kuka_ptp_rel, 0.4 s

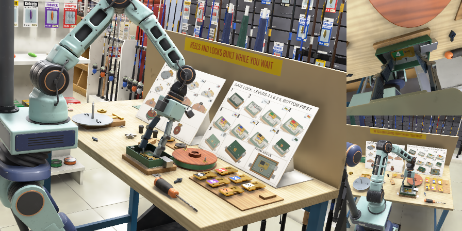R joints -2 36 -34 110 5 62 -37, 330 -200 920, -44 -4 -90, 7 -100 1, 79. Torso joints 357. Base. Camera -475 -1557 1480, 53 81 -27, 85 -52 9

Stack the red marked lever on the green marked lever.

PTP_REL {A1 2.46, A2 -4.83, A3 -0.66, A4 -3.27, A5 -0.16, A6 2.57, A7 -2.87}
